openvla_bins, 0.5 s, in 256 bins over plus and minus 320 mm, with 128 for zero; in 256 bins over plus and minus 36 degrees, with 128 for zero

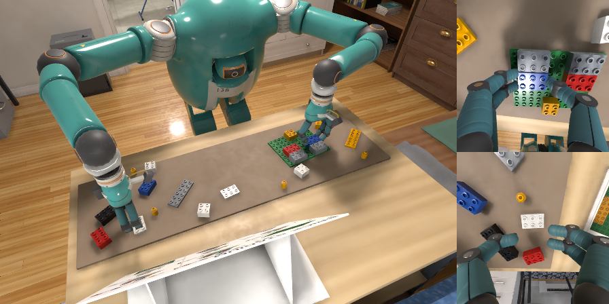R -244 160 702, 5 71 70, 42 62 -66, 42, tips 0 -30 129, 12 29 130, -12 29 131. L 275 -44 905, 5 71 70, -89 36 -29, 41, tips 0 29 145, 12 -29 146, -12 -29 146. Base. Camera 1436, -5 -71 -70

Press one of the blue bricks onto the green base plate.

128 128 128 128 128 128 86 128 128 128 128 128 128 128 128 128 128 131 131 128 128 128 53 128 128 128 128 128 128 128 128 128 128 128 128
